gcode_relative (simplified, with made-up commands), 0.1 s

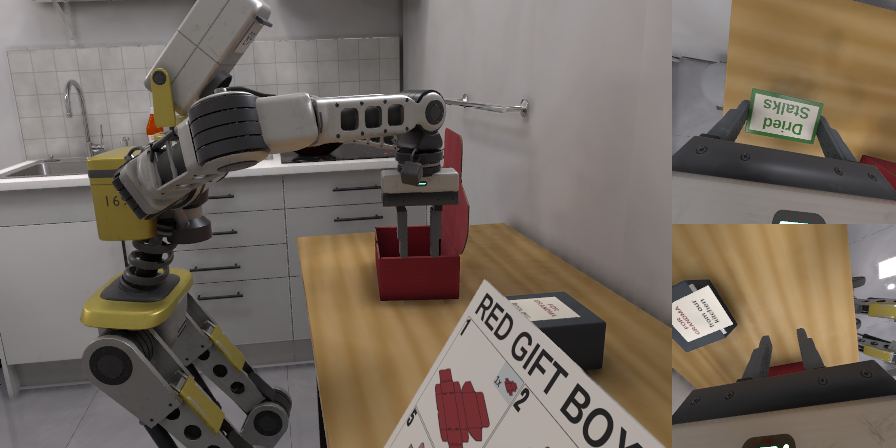R 477 -278 163, 0 0 -100, -100 0 0, 36. L 613 313 65, 35 3 -94, 7 -100 0, 89. Base. Camera 384 -1099 428, -4 96 -26, 100 3 -4

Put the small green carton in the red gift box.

T2 G91 G1 X-8.5 Y-2.2 Z9.3 A0.0 B-0.4 C3.7 S86.4
